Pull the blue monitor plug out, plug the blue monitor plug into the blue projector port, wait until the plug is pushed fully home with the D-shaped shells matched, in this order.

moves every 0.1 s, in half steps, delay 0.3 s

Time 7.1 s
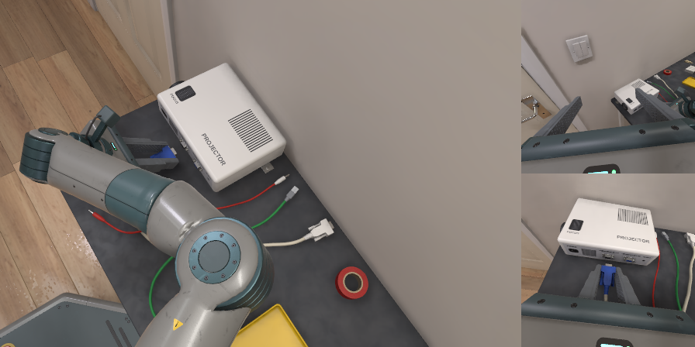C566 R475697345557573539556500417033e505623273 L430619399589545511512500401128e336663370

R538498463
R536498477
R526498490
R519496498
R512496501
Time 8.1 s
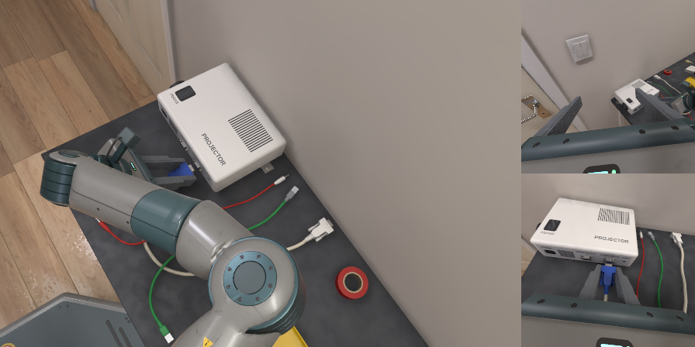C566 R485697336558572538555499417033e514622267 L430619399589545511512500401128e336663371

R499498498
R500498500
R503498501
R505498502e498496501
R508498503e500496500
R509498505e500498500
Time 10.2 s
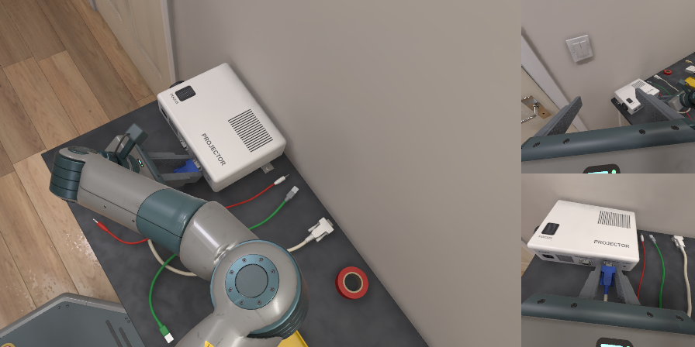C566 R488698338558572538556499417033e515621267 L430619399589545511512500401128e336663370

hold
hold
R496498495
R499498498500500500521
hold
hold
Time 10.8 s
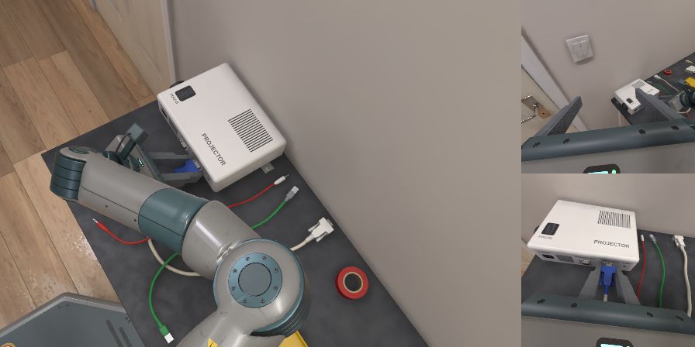C566 R488698338558572538556500417033e515621267 L431619399589545511512500401128e336663371

hold
R501498497500500500504
R495490494
R488482488500500500506 L498498496
R478468482
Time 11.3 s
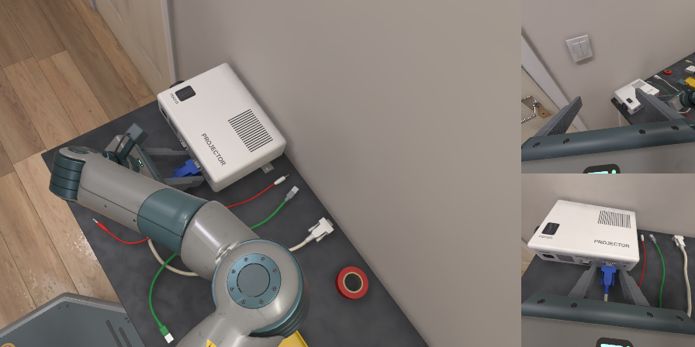C566 R488698338558572538556500417058e515621267 L430619399589545511512500401128e336663370

R469458477500500500511
R460444470
R453434467500500500510e478458506
R449426462e476450505
R447424463500500500505e469436504
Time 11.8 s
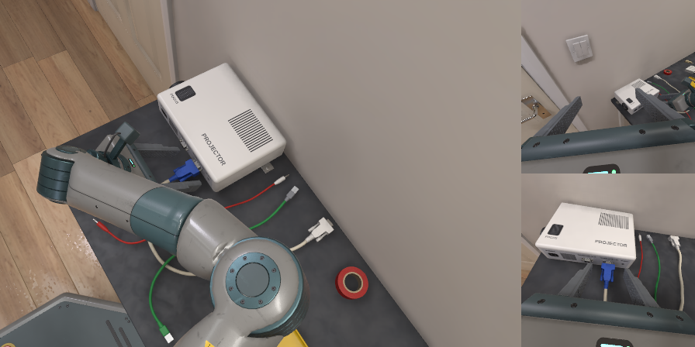C566 R484693336558572538556500417075e514619267 L430620399589545511512500401128e336663370

R453434467e469438504
R462448471e470438501
R477468480e478454499
Re487474500
hold
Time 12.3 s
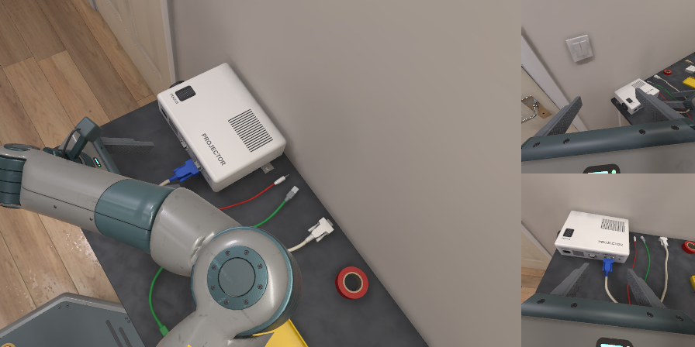C566 R474679329557572539556500417090e510609267 L430619399589545511512500401128e336663371

R498496496 L501496497
hold
hold
hold
hold
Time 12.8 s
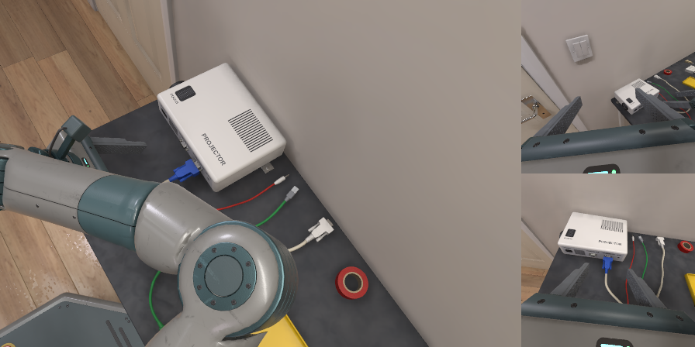C566 R472676328557572538556500417090e507603267 L430619399589545511512500401128e336663371

hold
hold
hold
hold
hold
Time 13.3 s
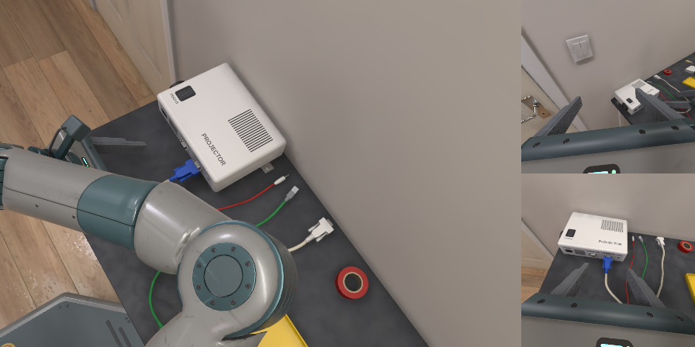C566 R472676328557572538556500417090e507603267 L430619399589545511512500401128e336663371

hold
hold
hold
hold
hold
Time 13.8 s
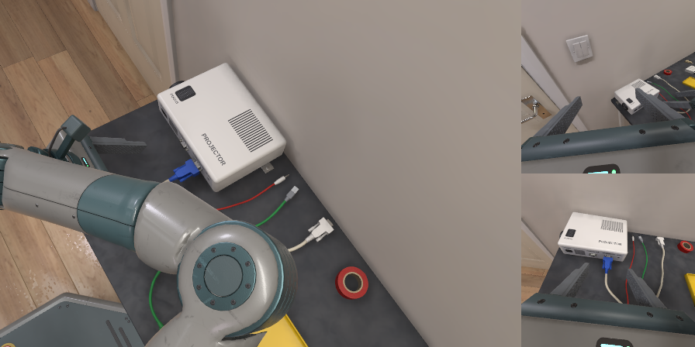C566 R472676328557572538556500417090e507603267 L430619399589545511512500401128e336663371

hold
hold
hold
hold
hold
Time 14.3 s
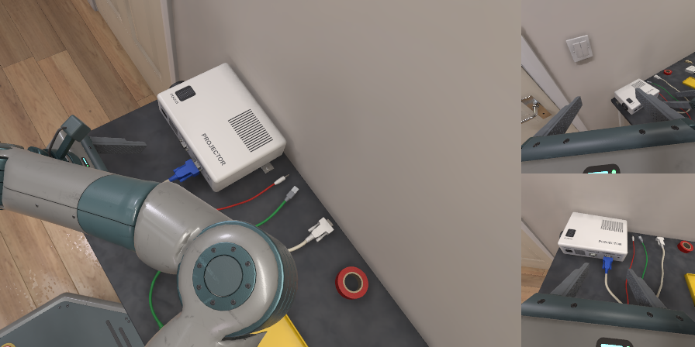C566 R472676328557572538556500417090e507603267 L430619399589545511512500401128e336663371

done
